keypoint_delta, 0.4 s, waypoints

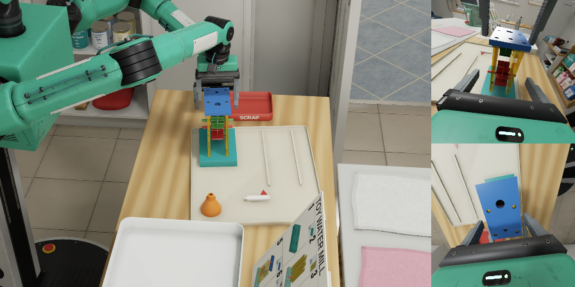R -4 1147 1723, 0 100 -1, -100 0 -3, 92. L -8 1223 1786, 2 26 -96, -100 0 -2, 106. Base. Camera 2187, -1 61 79, 100 1 0

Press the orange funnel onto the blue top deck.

R501475495458500499538500501 L499500500502499499502501502 B501499500
